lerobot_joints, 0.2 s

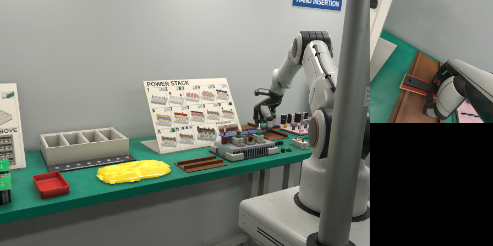R joints 35 51 62 6 39 -41, 755 -418 14, -5 -4 -100, 96 -27 -3, 20, tips 24 37 155, 24 95 156, 9 62 96, -14 58 85, -30 57 77. Torso joints 428. Base. Camera -399 670 398, 85 -48 -22, -49 -87 2
{"j1.pos": 34.5, "j2.pos": 51.5, "j3.pos": 61.8, "j4.pos": 5.8, "j5.pos": 38.9, "j6.pos": -40.8, "grip.pos": 15, "thumb_x.pos": 23.8, "thumb_y.pos": 36.9, "thumb_z.pos": 154.8, "index_x.pos": 24.0, "index_y.pos": 95.4, "index_z.pos": 156.0, "middle_x.pos": 9.1, "middle_y.pos": 61.9, "middle_z.pos": 95.6, "ring_x.pos": -14.3, "ring_y.pos": 58.5, "ring_z.pos": 84.8, "little_x.pos": -30.5, "little_y.pos": 56.8, "little_z.pos": 77.3, "t1.pos": 427.9, "forward.pos": 0.0, "left.pos": 0.0, "turn_left.pos": 0.0}

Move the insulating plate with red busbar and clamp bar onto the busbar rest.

{"j1.pos": 34.5, "j2.pos": 51.7, "j3.pos": 61.5, "j4.pos": 5.0, "j5.pos": 39.5, "j6.pos": -40.4, "grip.pos": 4, "thumb_x.pos": 23.9, "thumb_y.pos": 41.2, "thumb_z.pos": 153.3, "index_x.pos": 23.9, "index_y.pos": 92.9, "index_z.pos": 156.0, "middle_x.pos": 9.0, "middle_y.pos": 61.9, "middle_z.pos": 95.6, "ring_x.pos": -13.8, "ring_y.pos": 58.0, "ring_z.pos": 85.0, "little_x.pos": -29.9, "little_y.pos": 56.8, "little_z.pos": 77.3, "t1.pos": 427.7, "forward.pos": -0.1, "left.pos": 0.1, "turn_left.pos": 0.0}
